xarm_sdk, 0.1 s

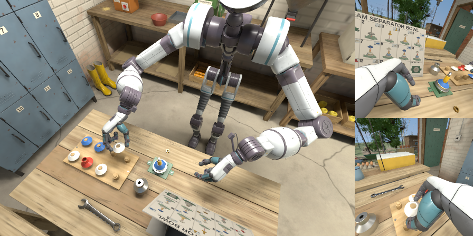R 748 -326 132, 41 36 -84, 70 -71 3, 34, tips 21 20 153, 21 95 154, 9 55 83. L 679 80 94, -1 -70 -71, -100 1 0, 19, tips 21 -30 153, 22 -85 155, 9 -54 93. Base. Camera 1013 90 899, -56 -23 -79, -40 92 2
right.set_servo_cartesian([748.3, -325.7, 132.1, 177.8, -33.1, 45.6])
right.set_gripper_position(246)
right.move_thumb(21.5, 19.8, 153.0)
right.move_index(21.3, 94.7, 154.4)
right.move_middle(8.8, 54.6, 83.4)
left.set_servo_cartesian([679.3, 80.3, 94.1, 179.9, -44.5, -90.7])
left.set_gripper_position(137)
left.move_thumb(21.1, -30.3, 153.2)
left.move_index(22.4, -85.4, 154.9)
left.move_middle(8.8, -54.3, 92.7)
base.move(0.0, 0.0, 0.0)

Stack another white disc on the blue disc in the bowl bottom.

right.set_servo_cartesian([741.8, -270.8, 151.1, 177.8, -33.1, 48.6])
right.set_gripper_position(140)
right.move_thumb(22.0, 24.3, 152.8)
right.move_index(22.3, 90.0, 154.6)
right.move_middle(8.8, 54.6, 84.0)
left.set_servo_cartesian([678.9, 80.3, 93.3, 179.8, -44.5, -90.6])
left.move_thumb(21.2, -30.2, 153.2)
left.move_index(22.2, -85.2, 154.8)
left.move_middle(8.8, -54.2, 92.8)
